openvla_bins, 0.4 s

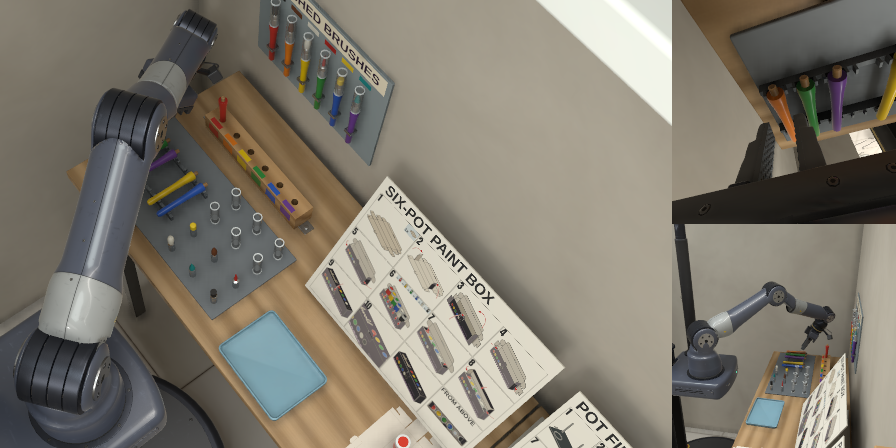R -361 -196 1674, -48 65 59, 64 72 -27, 22. Base. Camera 1509, 11 -44 -89

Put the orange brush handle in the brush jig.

125 131 131 128 128 128 52 128 128 128
